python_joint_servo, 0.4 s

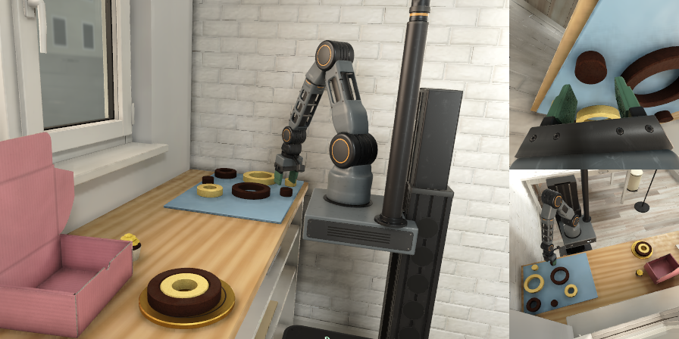R joints 44 17 137 1 15 -1, 304 -238 71, 13 -13 -98, 70 72 0, 60. Torso joints 491. Base. Camera 85 1306 475, 21 -95 -23, -97 -23 5
arm.servo_j([0.776, 0.298, 2.391, 0.013, 0.267, -0.013])
arm.gripper.move(0.060)
torso.move(0.491)
base.move(0.000, 0.000, 0.000)

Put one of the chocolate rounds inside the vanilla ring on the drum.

arm.servo_j([0.780, 0.369, 2.388, 0.022, 0.200, -0.026])
arm.gripper.move(0.054)
